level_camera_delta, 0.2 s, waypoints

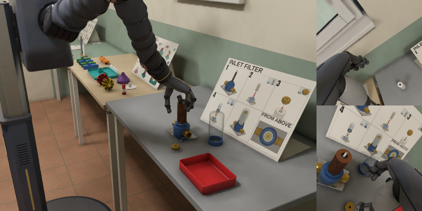R 70 443 1057, 1 100 0, 96 -1 27, 53, tips 14 13 125, 24 81 125, 7 82 125, -10 41 65, -21 40 59. L 45 -1 1403, 0 100 0, -87 0 -49, 96, tips 15 12 123, 21 -106 124, 4 -106 125, -13 -107 122, -28 -104 102. Camera 595, 0 38 93, 100 1 0

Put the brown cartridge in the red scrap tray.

R510480550500500501501t500500500i500500500m500500500r500499500l501500500 L502500501500500500500
